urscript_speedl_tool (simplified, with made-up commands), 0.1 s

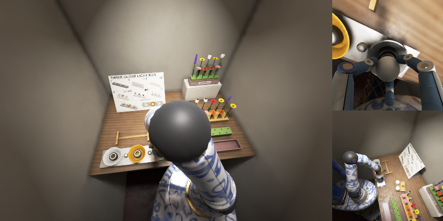R -34 693 241, 0 100 0, 100 0 2, 47, tips 0 -31 146, 30 10 146, -24 21 146. Base. Camera 778, 0 79 61, 100 0 0

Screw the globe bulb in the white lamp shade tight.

speedl(in_tool([-0.004, -0.003, 0.000, 0.01, -0.03, 0.23]), a=5)
rq_move(198)
set_thumb([0.000, 0.000, 0.000])
set_index([-0.005, 0.012, -0.002])
set_middle([-0.006, -0.010, -0.001])
set_base([0.000, 0.000, 0.00])
